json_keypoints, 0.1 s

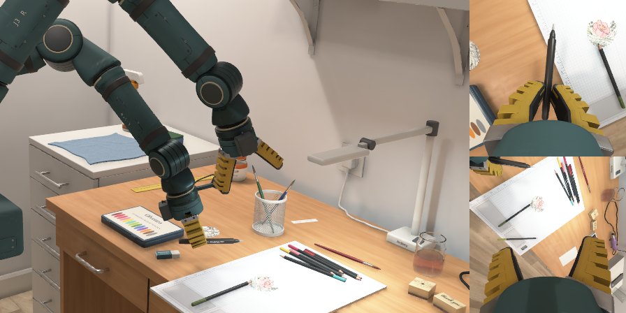R 520 -446 267, 35 -14 -92, 87 -32 38, 80. L 544 -269 67, 30 -20 -93, -55 -83 0, 11. Camera -315 -1298 672, 65 70 -29, 75 -66 7
{"right": {"points": [477.4, -429.5, 378.0, 476.3, -430.4, 247.9, 563.5, -462.5, 286.2]}, "left": {"points": [508.2, -245.7, 178.7, 535.8, -282.1, 66.7, 552.6, -256.5, 66.7]}}

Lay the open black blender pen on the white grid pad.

{"right": {"points": [457.4, -473.2, 386.3, 456.5, -473.0, 256.3, 541.8, -509.0, 294.1]}, "left": {"points": [503.3, -283.8, 179.0, 536.4, -314.8, 66.9, 548.5, -288.0, 66.9]}}
